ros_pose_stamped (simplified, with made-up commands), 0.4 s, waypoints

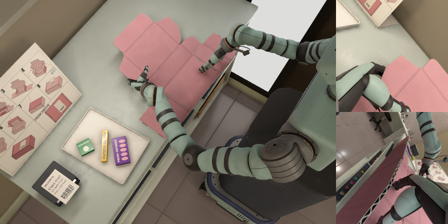R 463 -129 831, 32 -3 -95, 18 98 3, 81, tips 10 -12 103, 17 90 104, 4 90 105. L 671 112 882, 51 -81 -27, -56 -56 61, 71, tips 12 2 105, 18 -82 105, 3 -81 105. Base. Camera 171 651 2162, 21 -33 -92, -81 -58 2
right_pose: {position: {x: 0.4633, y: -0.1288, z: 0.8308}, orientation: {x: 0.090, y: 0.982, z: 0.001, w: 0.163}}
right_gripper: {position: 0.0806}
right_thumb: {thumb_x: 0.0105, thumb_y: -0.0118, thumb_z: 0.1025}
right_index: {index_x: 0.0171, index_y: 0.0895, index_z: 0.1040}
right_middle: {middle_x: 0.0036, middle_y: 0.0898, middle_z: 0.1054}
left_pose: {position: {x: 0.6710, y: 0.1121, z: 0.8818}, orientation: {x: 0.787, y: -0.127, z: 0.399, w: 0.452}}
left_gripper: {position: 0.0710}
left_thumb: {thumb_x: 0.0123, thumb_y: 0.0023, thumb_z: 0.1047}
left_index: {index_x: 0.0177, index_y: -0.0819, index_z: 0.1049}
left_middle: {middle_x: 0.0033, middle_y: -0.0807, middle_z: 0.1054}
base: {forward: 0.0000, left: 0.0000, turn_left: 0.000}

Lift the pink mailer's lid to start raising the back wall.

right_pose: {position: {x: 0.4627, y: -0.1298, z: 0.8205}, orientation: {x: 0.090, y: 0.983, z: 0.005, w: 0.159}}
right_gripper: {position: 0.0738}
right_thumb: {thumb_x: 0.0245, thumb_y: -0.0068, thumb_z: 0.1045}
right_index: {index_x: 0.0210, index_y: 0.0879, index_z: 0.1049}
right_middle: {middle_x: 0.0037, middle_y: 0.0900, middle_z: 0.1055}
left_pose: {position: {x: 0.6350, y: 0.1168, z: 0.9583}, orientation: {x: 0.775, y: -0.202, z: 0.384, w: 0.460}}
left_gripper: {position: 0.0703}
left_thumb: {thumb_x: 0.0124, thumb_y: 0.0024, thumb_z: 0.1047}
left_index: {index_x: 0.0175, index_y: -0.0794, index_z: 0.1060}
left_middle: {middle_x: 0.0034, middle_y: -0.0808, middle_z: 0.1054}
base: {forward: 0.0001, left: 0.0000, turn_left: 0.000}
